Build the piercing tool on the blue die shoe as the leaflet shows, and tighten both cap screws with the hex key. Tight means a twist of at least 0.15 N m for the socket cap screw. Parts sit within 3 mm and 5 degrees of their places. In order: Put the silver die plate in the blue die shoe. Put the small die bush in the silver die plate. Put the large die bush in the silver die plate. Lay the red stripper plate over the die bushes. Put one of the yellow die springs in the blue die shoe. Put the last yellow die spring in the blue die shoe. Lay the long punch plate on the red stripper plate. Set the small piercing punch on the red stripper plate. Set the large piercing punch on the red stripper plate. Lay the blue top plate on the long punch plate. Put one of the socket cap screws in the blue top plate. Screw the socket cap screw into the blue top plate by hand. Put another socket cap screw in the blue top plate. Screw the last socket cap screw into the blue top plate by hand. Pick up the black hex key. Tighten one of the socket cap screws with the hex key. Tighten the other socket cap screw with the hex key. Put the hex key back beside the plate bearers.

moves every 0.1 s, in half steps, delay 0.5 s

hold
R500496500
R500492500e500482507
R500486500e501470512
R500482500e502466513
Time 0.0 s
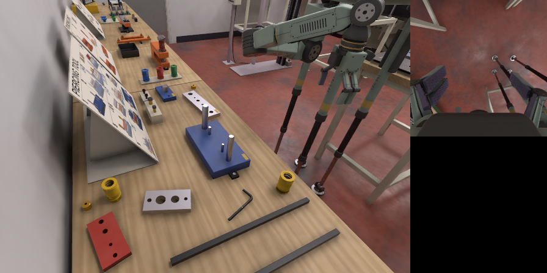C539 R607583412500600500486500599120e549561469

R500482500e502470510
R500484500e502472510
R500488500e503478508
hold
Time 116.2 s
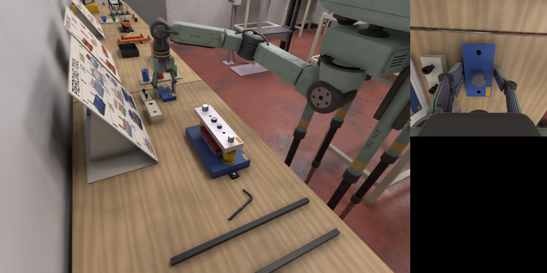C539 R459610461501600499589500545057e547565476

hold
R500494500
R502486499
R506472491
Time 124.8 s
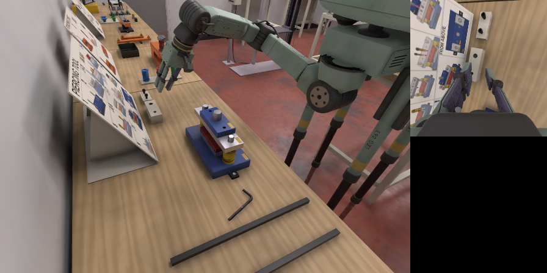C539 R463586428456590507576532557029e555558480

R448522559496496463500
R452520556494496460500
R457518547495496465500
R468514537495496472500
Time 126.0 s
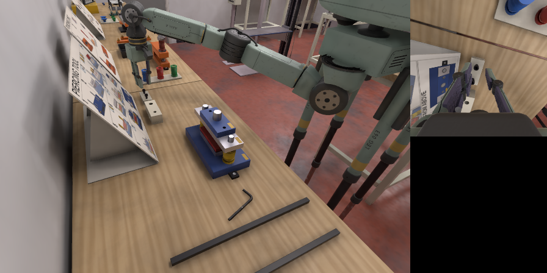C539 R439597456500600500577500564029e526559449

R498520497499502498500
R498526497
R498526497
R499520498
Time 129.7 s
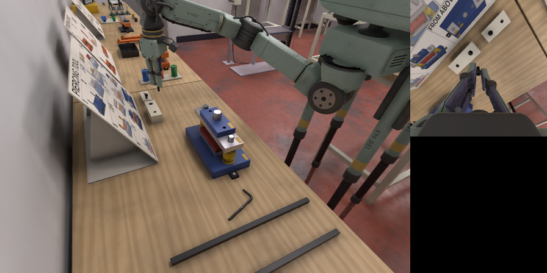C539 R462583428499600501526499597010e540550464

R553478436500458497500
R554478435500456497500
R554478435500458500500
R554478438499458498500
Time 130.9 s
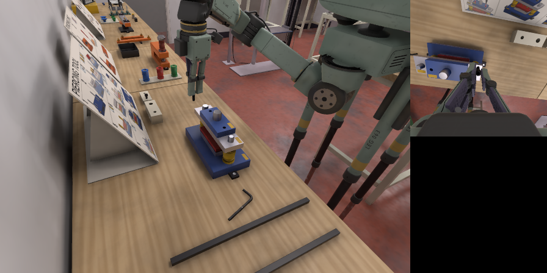C539 R495569388499600500439500579010e537545458

R538528456499470498500
R524532471499480498500
R511528485499490498500
R504518495
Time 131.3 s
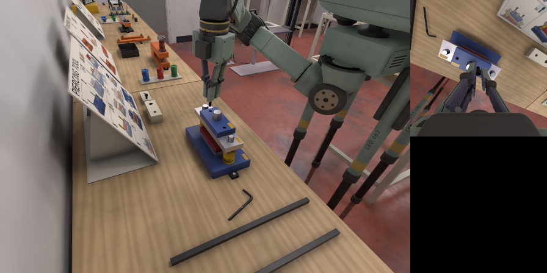C539 R507566374499600500417499556010e533544450

hold
R500504500
hold
R500500500
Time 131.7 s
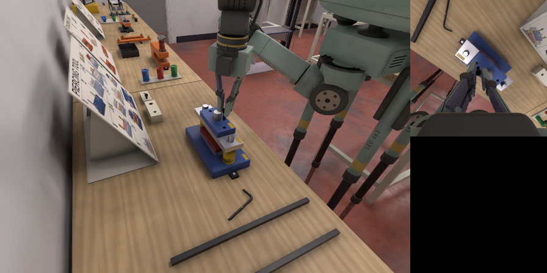C539 R514571366499600500408499538010e530547447

hold
R498502501
R498504501
R497508500
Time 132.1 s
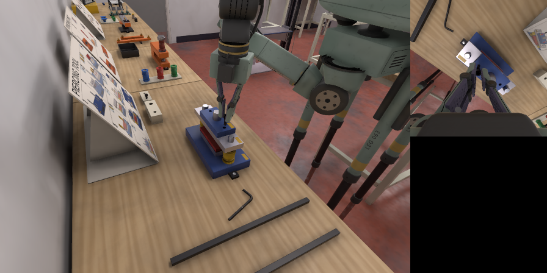C539 R515573366500600500408500538010e529548447

R499508498
R500510500
R500510500
R498512501
R500512500
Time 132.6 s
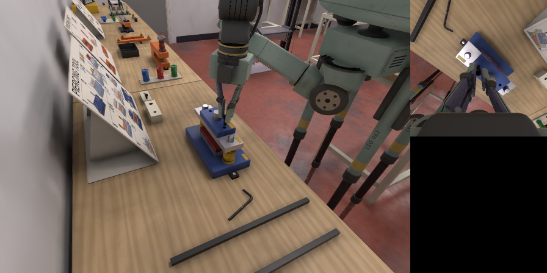C539 R514574366500600500408500538010e529548447

R500510500
R500510500
R500510500
R500510500
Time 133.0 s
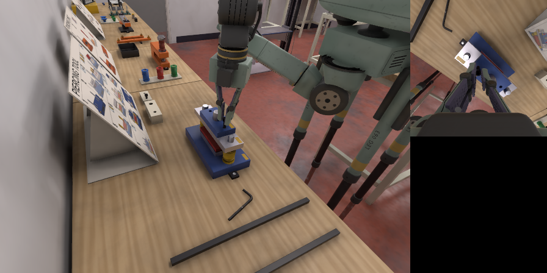C539 R514576366500600500408500538010e529550448

R500508500
R500506500
hold
R498502501
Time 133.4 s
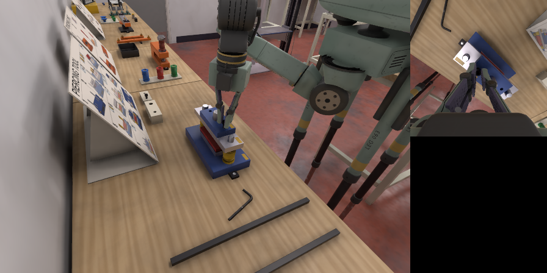C539 R514578366500600500408500538010e529551448

hold
hold
R500500500
hold
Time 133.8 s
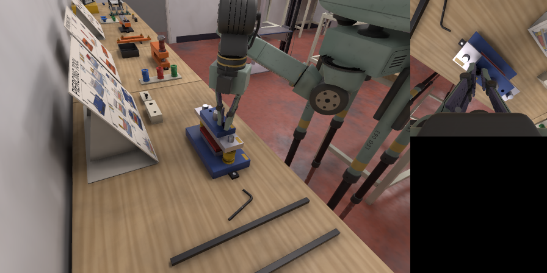C539 R514579366500600500408500538010e529551449

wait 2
R498502501500544500507
R498502501500590500500
R498502501500616500500e534444513
R498502501500614500500
R498502501500616500500
R498502501500618500500e518474505
R498502501500618500500e501498502
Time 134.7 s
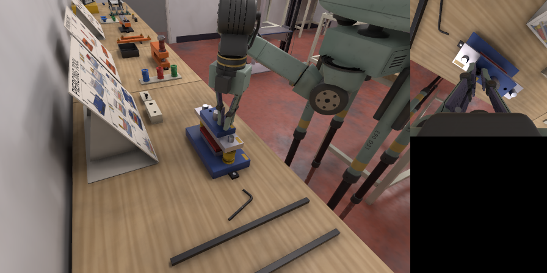C539 R514579366500600500423500564010e531548450

R498502501498614501500e501500502
R498504501498614501500e503498500
R498504501500618500500e497504500
R498504501500618500500e500498500
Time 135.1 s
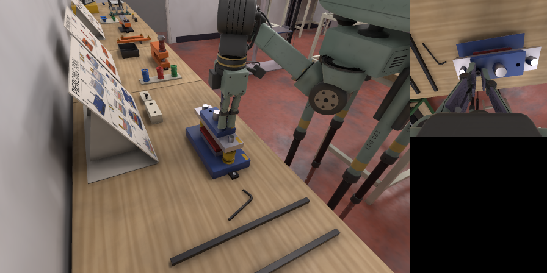C539 R515579366500600500495500600010e537539451

R498504501500616500500e503496500
R498504501500618500500e497504500
R498504501500618500500e493512500
R498504501500614500500e501500502
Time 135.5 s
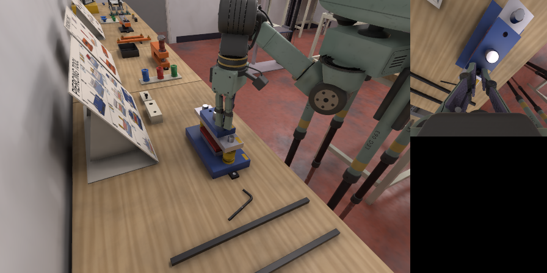C539 R515579366500600500569500572010e536539451

R498504501500616500500e501500502
R498504501500616500500e498504501
R498504501500616500500e501500502
R498504501500616500500e501500502
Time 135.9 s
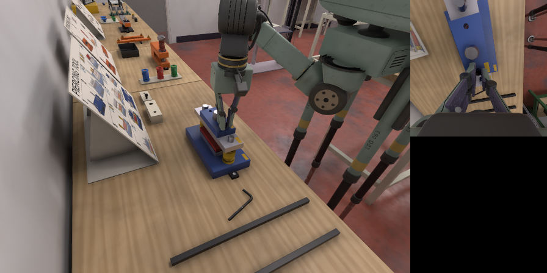C539 R515579365500600500600500499010e536539451

R497504502500616500500e497506502
R497504502500618500500e501500502
R497504502498616501500e501500502
R498504501500618500500e498504501
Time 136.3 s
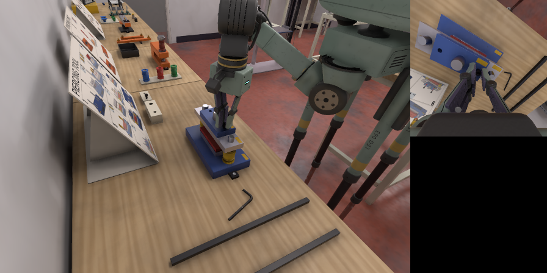C539 R515579365500600500567500426010e536539451

R498504501500616500500e501500502
R498504501500616500500e501500502
R498504501500614500500e504496502
R498504501500614500500e504496502
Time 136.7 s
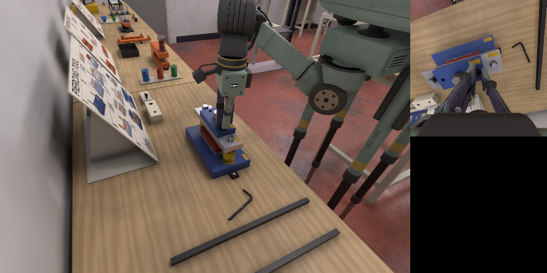C539 R515579365500600500491500400010e536539451

R498504501500610500500
R498504501500570500500e513482505
R498504501498530501500
hold
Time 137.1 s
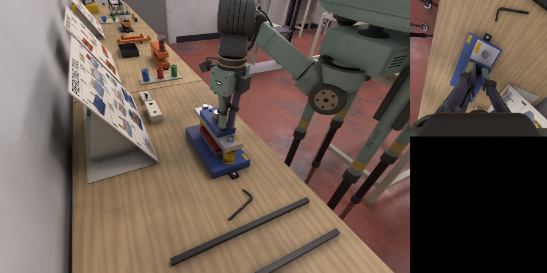C539 R514579365500600500422500438010e536538451

hold
R500500500500500500500
hold
hold
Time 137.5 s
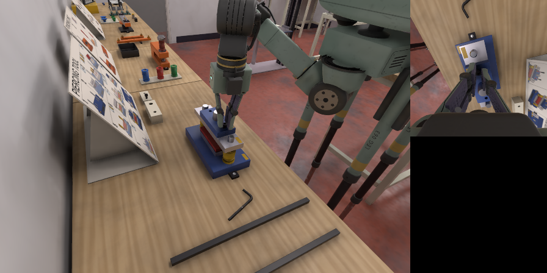C539 R514579365500600500401500485010e539536451

hold
R500502500502500499510
R500504500502492499505
R500504500502454499500
R500504500500412500500
R500504500500392500500
R500502500500386500500e463558489
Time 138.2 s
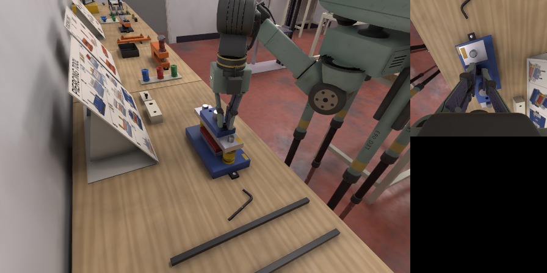C539 R514579365500600500401500486010e539536451

R502500499501386502500e475538488
R500500500501386502500e491514494
R500500500502386499500e500496497
R500500500502386499500e502494499
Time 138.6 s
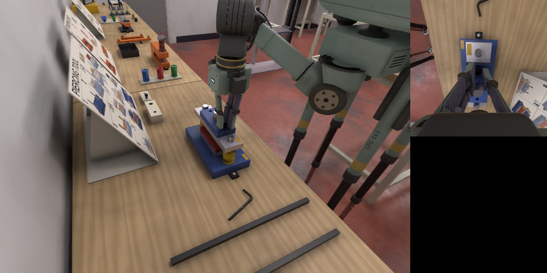C539 R514580366500600500421500439015e534542451

R502500499500384500500e497504500
R503500500500386500500e500500500
R501500502500388500500e498504501
R501500502500384500500e500502500
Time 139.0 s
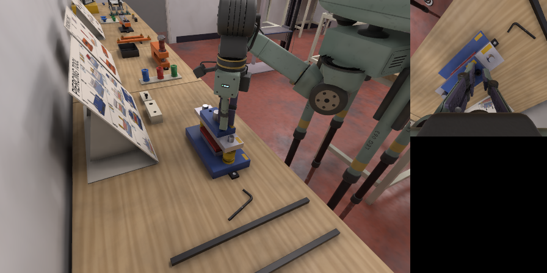C539 R514580365500600500490500400015e531547449

R500500500500384500500e500502500
R500500500500386500500e502496499
R500500500500386500500e501498502
R500500503500386500500e502498503
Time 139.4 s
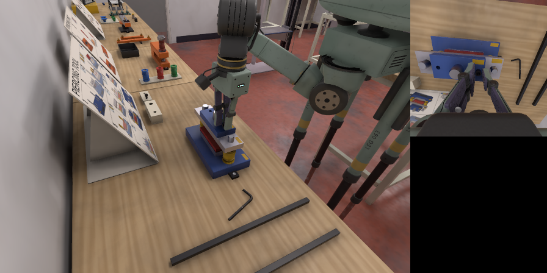C539 R515580365500600501566500425015e531547449

R500500503500386500500e498506501
R500500500502388499500e500498500
R500500500502386499500e504490499
R500500500500384500500e500500500
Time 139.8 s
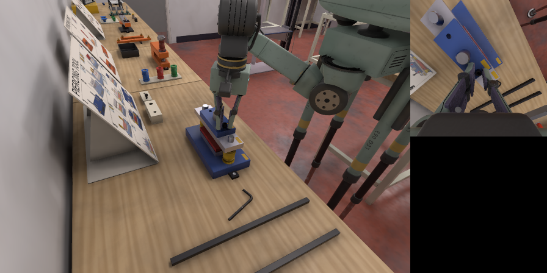C539 R515580365500600500600500497015e531547449

R498500501500388500500e501500502
R498500501500384500500e497506500
R498500501500386500500e500502500
R500500500500386500500e500500500
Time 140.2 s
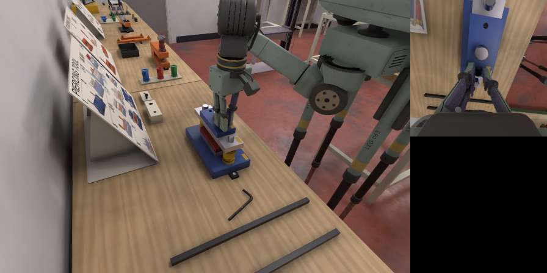C539 R515580366500600501570499571015e531547450

R499500498500386500500e498502497
R499500498500386500500e499500498
R499502498500384500500e492512496
R500500500500392500493
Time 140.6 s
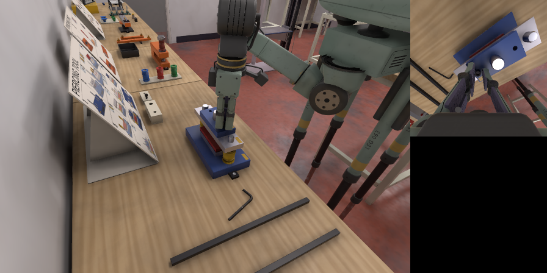C539 R514580366500600500497500600015e531548450

R500500500500432500500
hold
R498500501501496502500
hold
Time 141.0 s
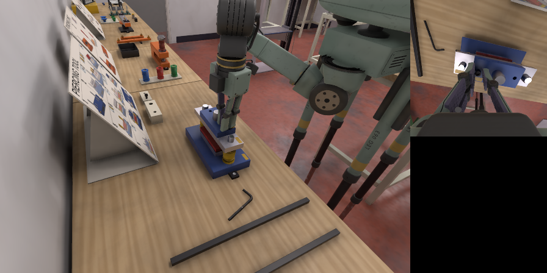C539 R514580366500600500425500566015e530549449

hold
R498502501502508499497
R498502501500548500500
R500502503500590500500e526456513
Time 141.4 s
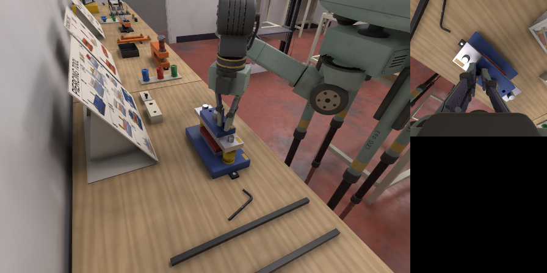C539 R514580366500600500408500540010e528552448

R500502503500612500500
R501502502500618500500
R501502502500622500500
R500502500500620500500e520468503
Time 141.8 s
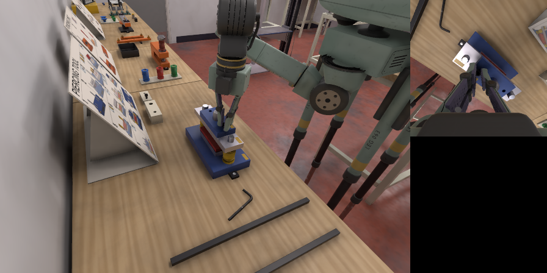C539 R514580366500600500414500551009e529551449

R500502500502618499500e502496499
R500502500500616500500e502498499
R500502500500616500500e503496500
R500502500500618500500e498502501
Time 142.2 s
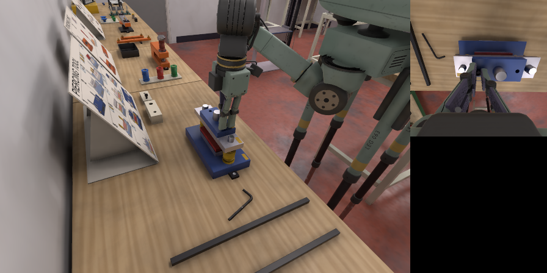C539 R515580366500600500478500597009e535540451

R500502500500618500500e494508499
R500502500500616500500e503498500
R500502500501618502500e502498499
R500502500501618502500e497502500
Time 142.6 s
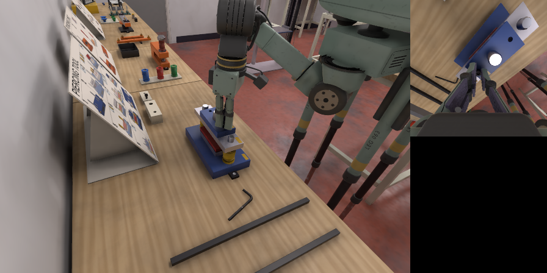C539 R515580366500600500557500582009e536539451

R500504500500616500500e497504500
R498504501500618500500e500500500
R498504501500616500500e500500500
R498504501500616500500e500500500
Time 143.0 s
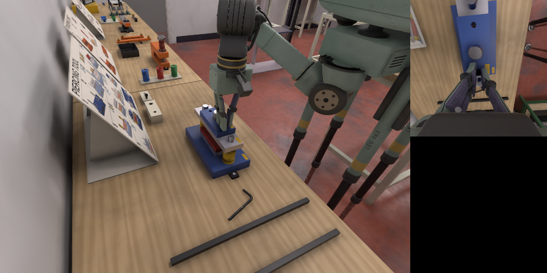C539 R515580365500600500599500512009e536539451

R498504501500618500500e500500500
R498504501500616500500e500500500
R498504501500618500500e501500502
R498504501500618500500e500500500
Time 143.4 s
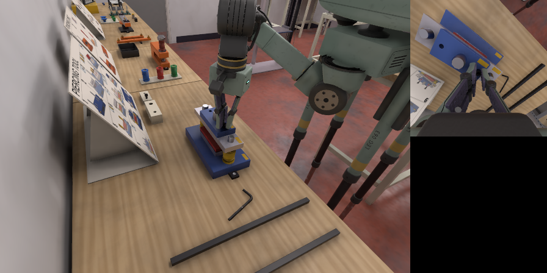C539 R515580365500600500576500435009e536539451

R498504501500616500500e496506498
R498504501500618500500e500500500
R498504501500616500500e503496500
R498504501500620500500e510484500
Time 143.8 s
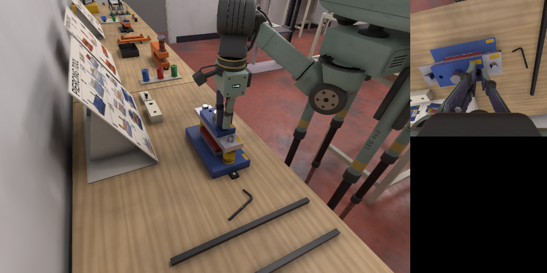C539 R515580365500600500502500400009e536539451

R498504501500618500500e510486500
R498504501500608500500e516478501
R498504501502570499500
R498504501500528500500
